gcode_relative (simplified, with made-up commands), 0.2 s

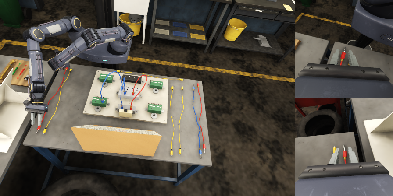R 790 -205 41, 71 2 -70, 2 -100 0, 28. L 280 -223 42, -69 -16 -70, -22 97 -1, 28. Base. Camera 1223 425 1108, -57 2 -82, -12 99 10

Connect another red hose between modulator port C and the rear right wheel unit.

G4 P0
